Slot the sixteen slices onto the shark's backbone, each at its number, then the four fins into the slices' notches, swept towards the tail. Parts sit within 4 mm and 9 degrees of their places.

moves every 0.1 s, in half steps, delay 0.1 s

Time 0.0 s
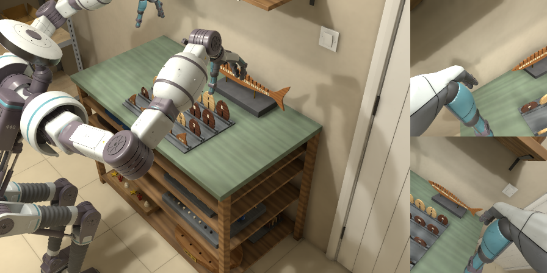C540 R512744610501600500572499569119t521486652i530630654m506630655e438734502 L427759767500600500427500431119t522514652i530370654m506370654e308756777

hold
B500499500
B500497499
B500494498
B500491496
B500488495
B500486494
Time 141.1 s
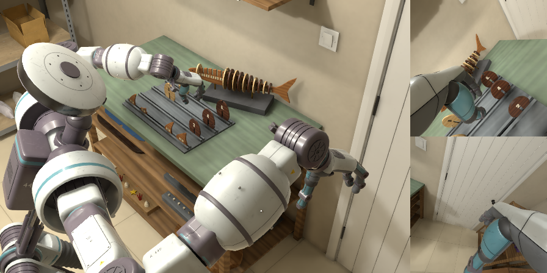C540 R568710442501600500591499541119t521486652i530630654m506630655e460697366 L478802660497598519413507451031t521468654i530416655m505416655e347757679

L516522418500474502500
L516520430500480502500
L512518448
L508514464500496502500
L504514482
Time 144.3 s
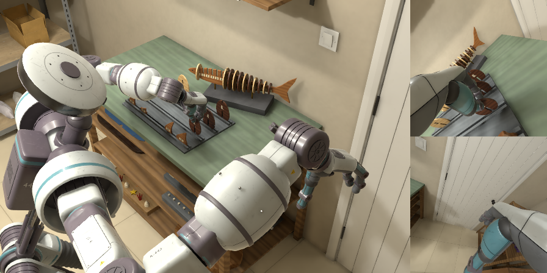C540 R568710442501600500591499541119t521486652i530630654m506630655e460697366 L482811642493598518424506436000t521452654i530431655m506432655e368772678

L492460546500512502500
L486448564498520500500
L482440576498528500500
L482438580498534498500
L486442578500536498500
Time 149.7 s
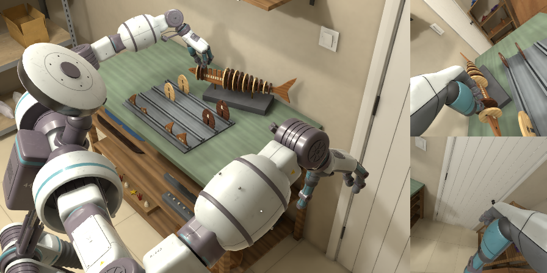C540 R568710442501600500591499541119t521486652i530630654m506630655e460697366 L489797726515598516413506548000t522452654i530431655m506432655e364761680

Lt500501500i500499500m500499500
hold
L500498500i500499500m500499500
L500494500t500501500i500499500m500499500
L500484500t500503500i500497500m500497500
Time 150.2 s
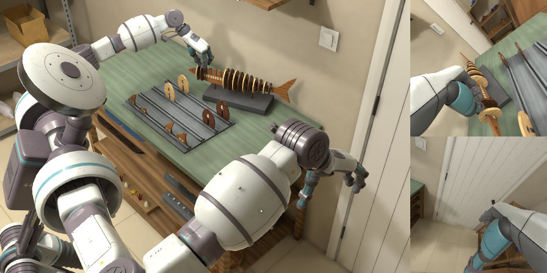C540 R568710442501600500591499541119t521486652i530630654m506630655e460697366 L489797726515598516413506548004t521454654i530429655m505430656e364761680

L498474500t500507499i500493499m500493499
L498468498t500509499i500491500m500491499
L496470496t500510499i500490500m500490499
L486484490500494500500t500508500i500492500m500492500
L474498486500486500500i500496500
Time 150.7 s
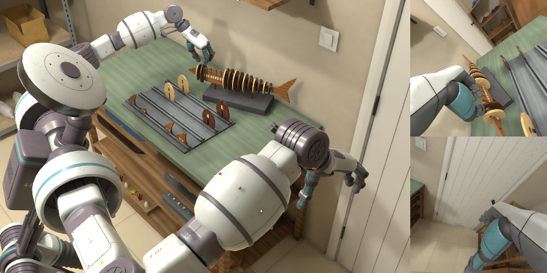C540 R568710442501600500591499541119t521486652i530630654m506630655e460697366 L489791726515598516413506548022t521463653i530420655m505421654e364759680

L464506482500478500500i500499500
L458506480498472500500
L458506480498466500500
L462508482498464498500
L466508484500464498500
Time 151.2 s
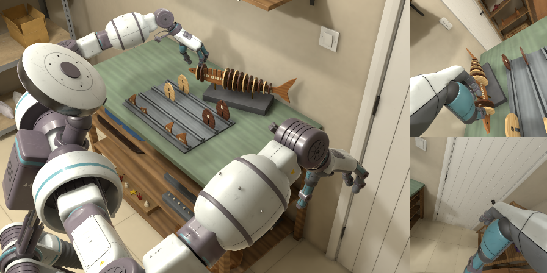C540 R568710442501600500591499541119t521486652i530630654m506630655e460697366 L480792721511598518404505528031t521468653i530416654m505416655e347754680

L466510484500464500500
L466510486498464500500
L468510486498464498500
L468510488500464498500
L468512488500462500500
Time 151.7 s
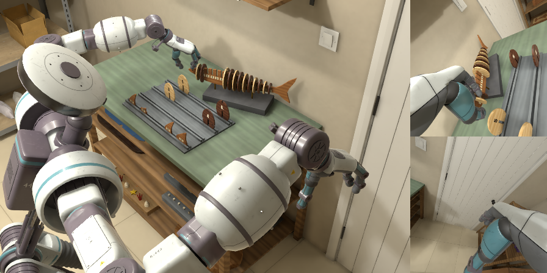C540 R568710442501600500591499541119t521486652i530630654m506630655e460697366 L470794717505598520400506495031t521468653i530416654m505416655e333746677

L468512488498462500500
L470516486498464500500
L468516486500464500500
L468518484500464500500
L468518484500464500500
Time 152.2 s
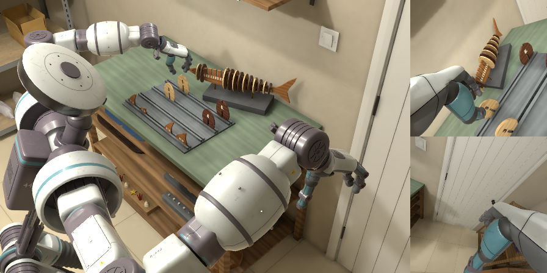C540 R568710442501600500591499541119t521486652i530630654m506630655e460697366 L462798714499598520407506463031t521468653i530416654m505416655e325741675

L470518482498466500500
L472518482498472500500
L474518484500478500500
L478520484500486500500
L482518486500492502500
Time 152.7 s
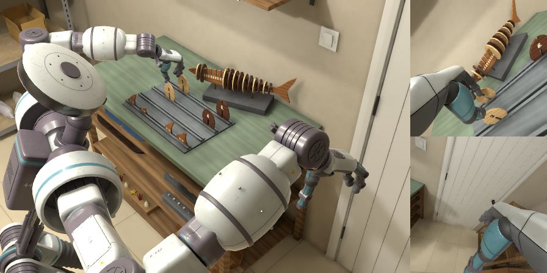C540 R568710442501600500591499541119t521486652i530630654m506630655e460697366 L454803709494598518421506439031t521468653i530416654m505416655e321737673

L490516492500496502500
L498516496
hold
L500504500
hold
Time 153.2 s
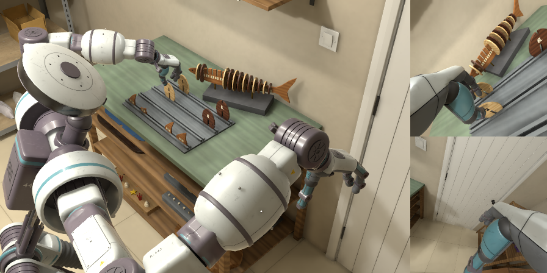C540 R568710442501600500591499541119t521486652i530630654m506630655e460697366 L451807707492598518424506436031t521468653i530416654m505416655e321737673

hold
hold
hold
L500506500t500498500i500501500m501502500
L500512500t500494500i500505500m501505500
L500518502m500505500
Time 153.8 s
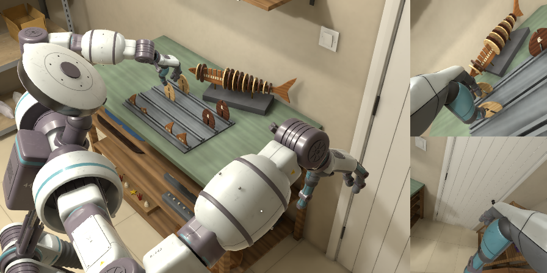C540 R568710442501600500591499541119t521486652i530630654m506630655e460697366 L451807707492598518424506436030t521467653i530417654m506417655e321737673

L500522502t500495500i500505500m500505500
L500524500t500496500i500505500m500505500
L500522500t500496500i500505500m500505500
L500514500t500496500i500505500m500505500
L500508500t500496500i500505500m500505500
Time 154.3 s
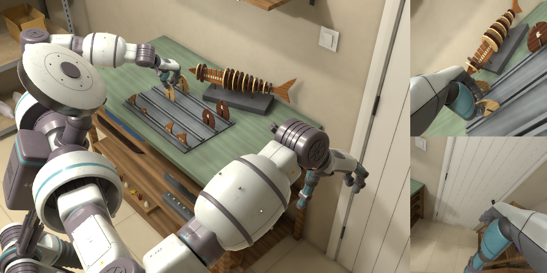C540 R568710442501600500591499541119t521486652i530630654m506630655e460697366 L451813708492598518424506436014t521459653i530425655m506425655e321738673

L500504500t500496500i500505500m500506500
Lt500496500i500505500m500506500
Lt500496500i500505500m500506500
Lt499500500i500505500m500501500
Lt500496499i500502499m500502499
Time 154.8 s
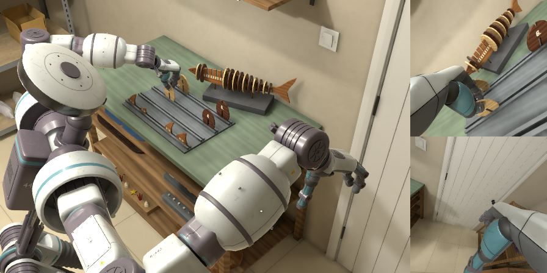C540 R568710442501600500591499541119t521486652i530630654m506630655e460697366 L451813708492598518424506436003t522456654i530432655m506432656e321738673

Lt501489496i500505497m500503497
L500500500t502482494i499508496m500505497
L500496500i499509496m500505497
L500486500m501506498
L500476500
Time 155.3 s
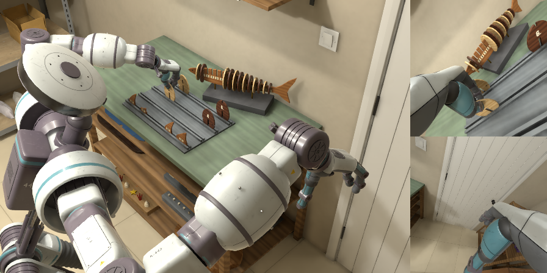C540 R568710442501600500591499541119t521486652i530630654m506630655e460697366 L451813708492598518424506436001t521454653i529432654m505432654e321738673

L502470496
L508470492500502500500m500506497
L522464484500510500500
L536456474498518500500
L544448470498528500500
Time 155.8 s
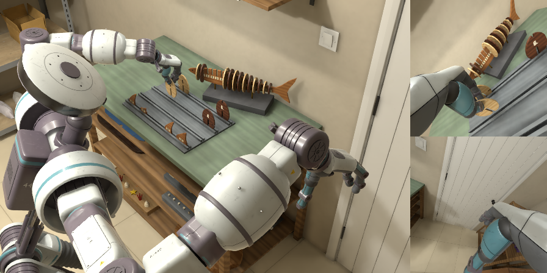C540 R568710442501600500591499541119t521486652i530630654m506630655e460697366 L454805705493598518421506439001t522454653i529432654m506433655e321738673

L548442474500534500500
L546442480500536500500
L546446486500538500500
L542450494498538500500
L542452500498538500500e530512512
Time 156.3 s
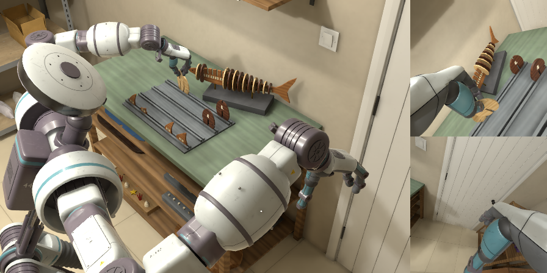C540 R568710442501600500591499541119t521486652i530630654m506630655e460697366 L467790700499598519406506467001t522454653i529432654m506433654e327742675

L540454506500538500500e534512510
L544450510500540498500
L542454516498540500500
L542460524500538500500
L544466532500538500500
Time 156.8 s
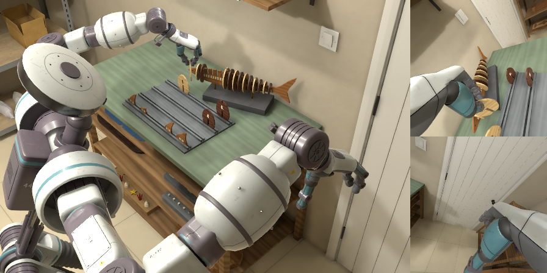C540 R568710442501600500591499541119t521486652i530630654m506630655e460697366 L477778702506598518400506501001t522454653i529432654m506433654e337746678

L544472540500538500500
L544478550500538500500
L544486558500536500500
L542500558500530500500
L538510556502524500500
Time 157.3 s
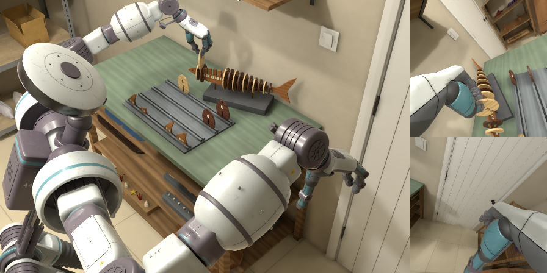C540 R568710442501600500591499541119t521486652i530630654m506630655e460697366 L489772714512598514406506534001t522454653i529432654m506433654e358754681

L528516546502516500500
L518518532502508502500
L508518516
L502516506502500500500
hold
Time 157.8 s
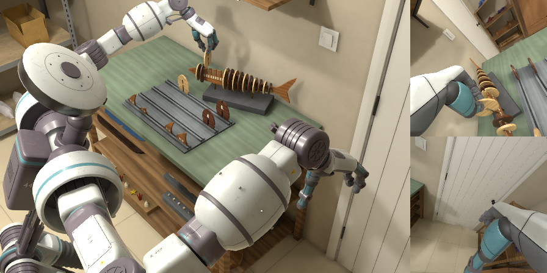C540 R568710442501600500591499541119t521486652i530630654m506630655e460697366 L495776723513598513410506544001t522454653i529432654m506433654e373757681

L498502500
hold
hold
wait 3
L500502500502502500500
L500504500502504500500
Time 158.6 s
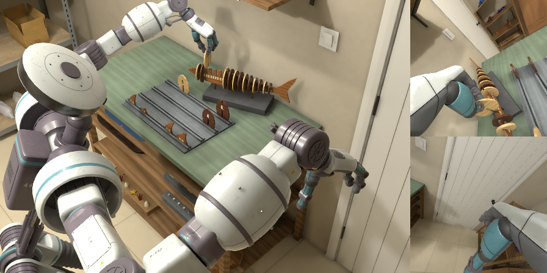C540 R568710442501600500591499541119t521486652i530630654m506630655e460697366 L495777723513598514410506544001t522454653i529432654m506433654e372757681

L500504498502504500500
L500506498502504500500
L500518498
L500532500
L500536500
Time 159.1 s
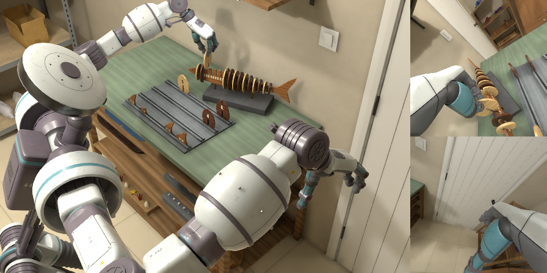C540 R568710442501600500591499541119t521486652i530630654m506630655e460697366 L495779723514598515412505547001t522454653i529432654m506433654e372758680

L500530502
L500526500
L500524500
L500522500
L500522500e494500500
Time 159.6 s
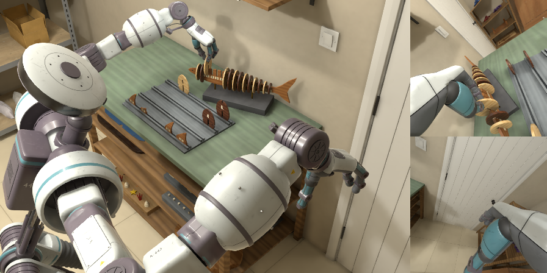C540 R568710442501600500591499541119t521486652i530630654m506630655e460697366 L495787723514598515412505547001t522454653i529432654m506433654e370761680

L500522500
L500522500
L500524500
L500520500
L500516500
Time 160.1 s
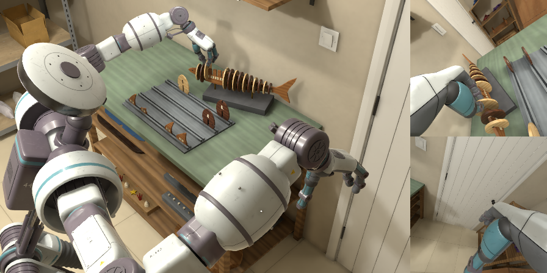C540 R568710442501600500591499541119t521486652i530630654m506630655e460697366 L495793723514598515412505547001t522454653i529432654m506433654e369762680

L500514500
L500508500t501484495i500509497
hold
hold
hold
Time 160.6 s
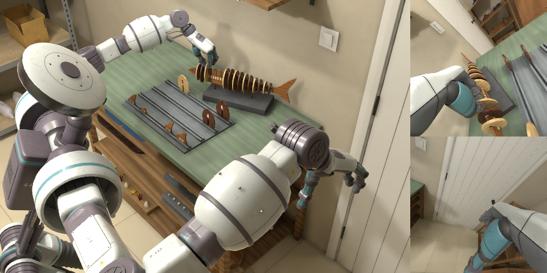C540 R568710442501600500591499541119t521486652i530630654m506630655e460697366 L495796723514598515412505547001t522453653i530432654m506433655e369763680

L500500500t500492497i500505498m500503498
L500502500t500500499i499500500m500501500
Lt500501500i500499500m500499500
hold
L500498500t501500500i500499500m500499500
L500496500t500501500i500499500m500499500
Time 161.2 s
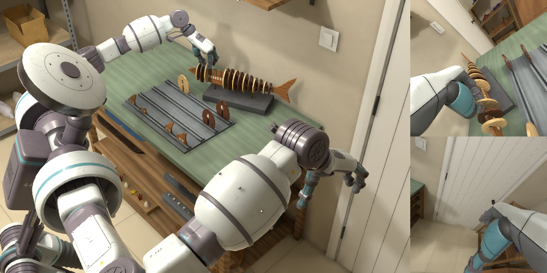C540 R568710442501600500591499541119t521486652i530630654m506630655e460697366 L495796723514598515412505547004t521456653i530431655m506431655e369763680

L500484500t500505500i500495500m500495500
L500472500t500509500i500491500m500490500
L500466498t500511500i500489500m500488500
L500470494i500491500m500490500
L502482478500496500500
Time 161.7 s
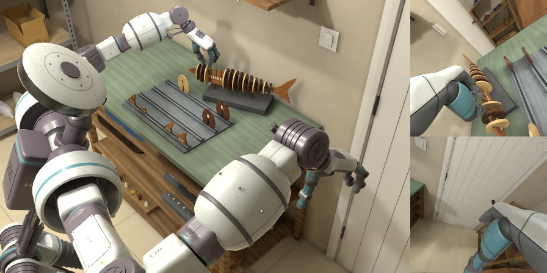C540 R568710442501600500591499541119t521486652i530630654m506630655e460697366 L495791723514598515412505547021t522464653i530422655m506422655e369762680

L506496458500490500500i500497500
L508508440500480500500
L506510428500472500500e454490502
L506512424500468498500e454484502
L504510428500464498500e460488500
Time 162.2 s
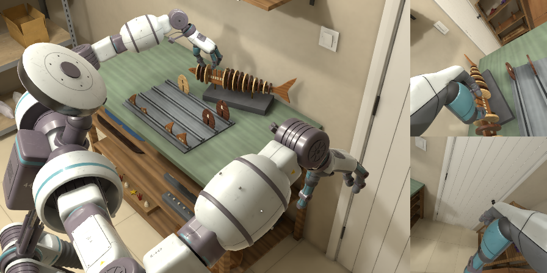C540 R568710442501600500591499541119t521486652i530630654m506630655e460697366 L496790711511598517406505534031t522468653i530416655m505416655e363760680

L504512434500464498500
L504514438498464498500
L502514442498464500500
L500514442498462500500
L500514442500462500500
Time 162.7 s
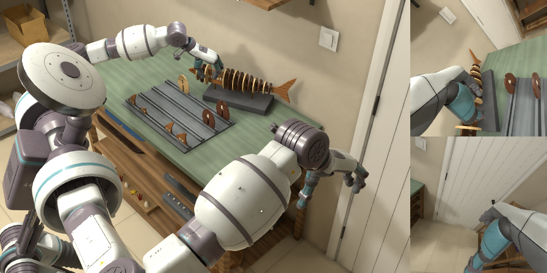C540 R568710442501600500591499541119t521486652i530630654m506630655e460697366 L497793694506598519400505502031t522468653i530416655m506416655e356759680

L500514442500464498500
L502514442500464498500
L500516442500464500500
L502516440500464500500
L502518438500464500500e542520498
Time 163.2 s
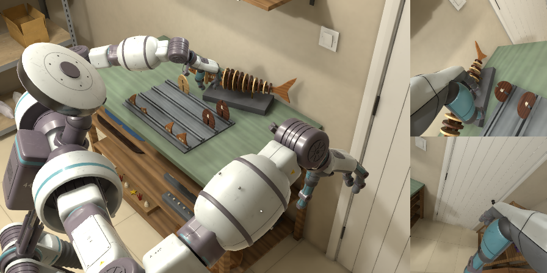C540 R568710442501600500591499541119t521486652i530630654m506630655e460697366 L496797679500598520405506469031t522468653i530416655m506416655e359763680

L502518434498464500500
L502518432500466500500
L504516434500470500500
L504518438500476502500
L504514450500486502500
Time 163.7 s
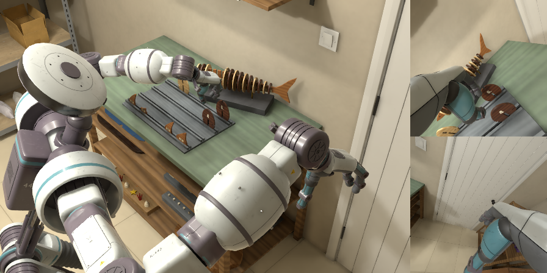C540 R568710442501600500591499541119t521486652i530630654m506630655e460697366 L497802662495598519419507441031t522468653i530416655m506416655e371770678

L502512462500494502500
L502512480
L500514492
L500512500
hold
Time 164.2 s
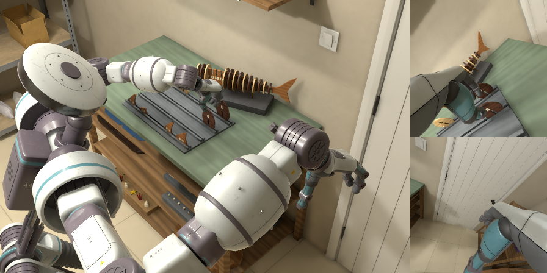C540 R568710442501600500591499541119t521486652i530630654m506630655e460697366 L497805654493598518423506436031t522468653i530416655m506416655e378774676

hold
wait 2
L500504500t500496500i500503500m500504500
L500510502498498500500t500495500i500505500m500506500
L500518502t500495500i500505500
L500522502t500496500i500505500m500506500
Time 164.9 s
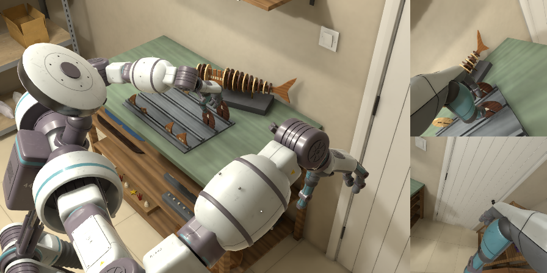C540 R568710442501600500591499541119t521486652i530630654m506630655e460697366 L497807654493598517424506436025t522465653i530419655m506420655e377775676

L500522502t500496500i500505500m500506500e494500500
L500518502500500498500t500496500i500505500m500506500
L500512502t500496500i500505500m500506500
L498510500t499496500i500505500m500506500
L500504500t499496500i500506500m500506500
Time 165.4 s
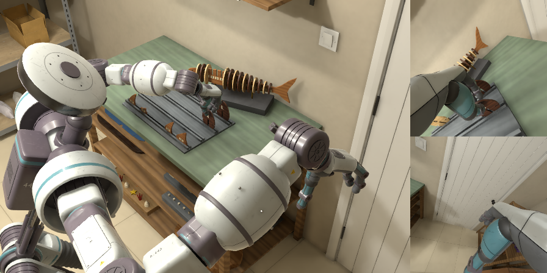C540 R568710442501600500591499541119t521486652i530630654m506630655e460697366 L497812654493598517424506435011t522459653i530426655m506429655e376775676

Lt500496500i500506500m500505499
Lt500501500i500506500m500501499
Lt501496499i500502499m500503499
Lt501490497i500504497m501504498
Lt502483494i500507496m501506497
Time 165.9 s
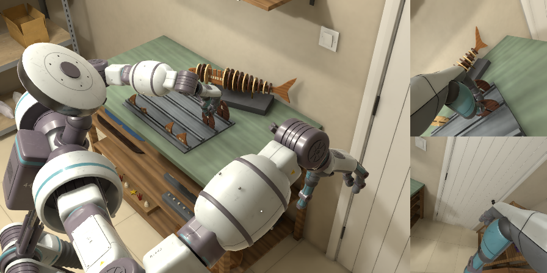C540 R568710442501600500591499541119t521486652i530630654m506630655e460697366 L497812654493598517424506435003t521457653i530433655m505433655e376775676

L500498500t502483494i500508496
L500496500m500507497
L500486500t501485495
L500476500
L500470504
